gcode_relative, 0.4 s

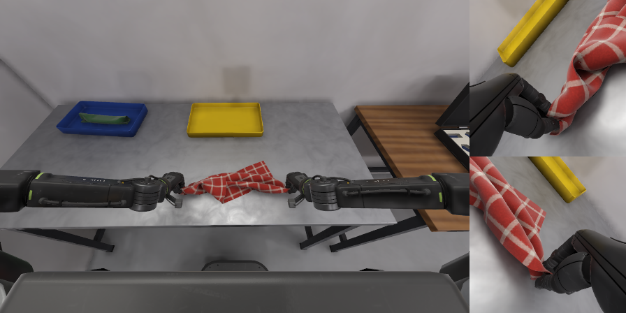R 397 -201 889, 1 0 -100, 98 20 0, 0, tips 12 32 106, 17 41 105, 4 39 106, -10 38 102, -24 40 92. L 397 199 890, 1 0 -100, -98 19 -1, 0, tips 12 -34 105, 20 -42 106, 4 -36 104, -11 -38 102, -23 -39 92. Base. Head 0 54. Camera 126 0 1479, 58 0 -81, 0 -100 0

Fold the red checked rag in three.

T1 G91 G1 X-0.4 Y0.1 Z0.0
T2 G91 G1 X-0.4 Y0.2 Z0.4 A0.0 B0.0 C0.0 S0.2
